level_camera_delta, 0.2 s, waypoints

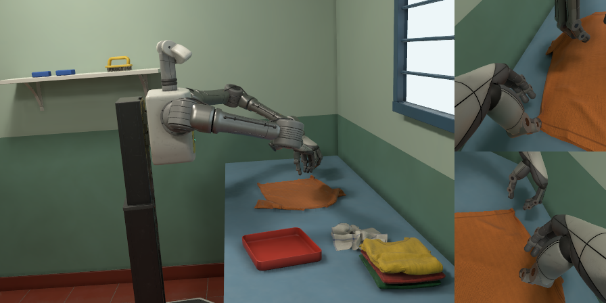R 316 573 2022, 0 100 0, 73 0 69, 32, tips 15 26 134, 25 75 136, 7 74 135, -12 75 131. L 379 594 2205, -1 100 0, -80 -1 60, 39, tips 14 -24 134, 25 -78 135, 6 -79 135, -11 -78 131. Base. Camera 1482, -2 22 98, 100 7 0

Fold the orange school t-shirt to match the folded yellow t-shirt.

R550505469500527501495t500502500i500498500m500498500r500499500 L510503503501473500490t500495499i500503499m500502499r500501500 B500501500
